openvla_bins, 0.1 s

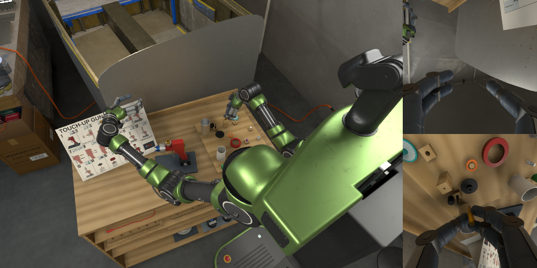R 138 -100 1376, -40 66 64, 6 71 -70, 0, tips 0 -7 145, 12 10 146, -12 3 145. L -306 -158 1160, 55 -59 59, -84 -40 37, 51, tips 0 34 145, 12 -33 146, -12 -34 146. Base. Camera 2066, -1 -61 -79

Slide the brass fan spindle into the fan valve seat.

116 135 116 120 117 144 0 128 128 128 128 128 128 128 128 128 128 128 128 128 128 128 102 128 128 128 128 128 128 128 128 128 128 128 128
